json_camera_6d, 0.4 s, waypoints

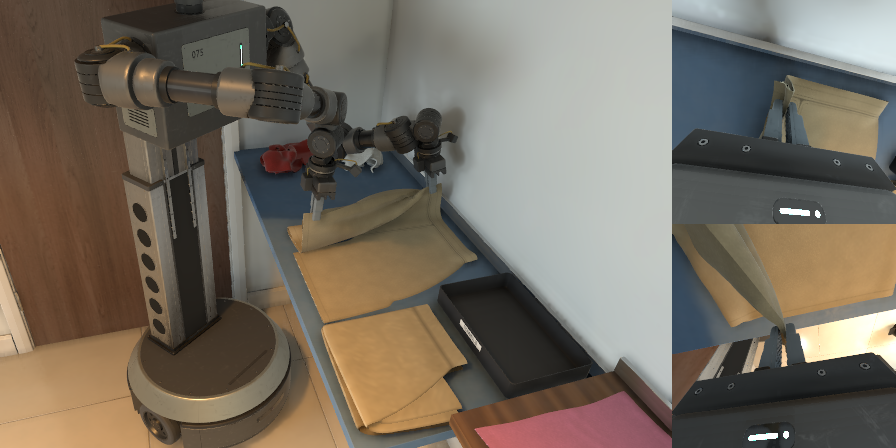R -52 -26 1429, -14 84 53, 32 55 -77, 8. L 281 -107 1649, 15 78 61, 32 55 -77, 7. Base. Camera 924, 5 -83 -56
{"right": {"position": [-0.052, -0.026, 1.429], "rotation": [0.938, -0.063, 0.341, 0.319, 0.546, -0.775], "gripper": 0.008}, "left": {"position": [0.281, -0.107, 1.649], "rotation": [0.935, -0.313, 0.165, 0.319, 0.547, -0.774], "gripper": 0.007}, "base": [0.000, 0.000, 0.000]}

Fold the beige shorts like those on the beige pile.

{"right": {"position": [-0.039, 0.005, 1.397], "rotation": [0.940, -0.076, 0.333, 0.319, 0.543, -0.777], "gripper": 0.006}, "left": {"position": [0.292, -0.087, 1.625], "rotation": [0.937, -0.304, 0.173, 0.320, 0.544, -0.776], "gripper": 0.006}, "base": [0.000, 0.000, 0.000]}
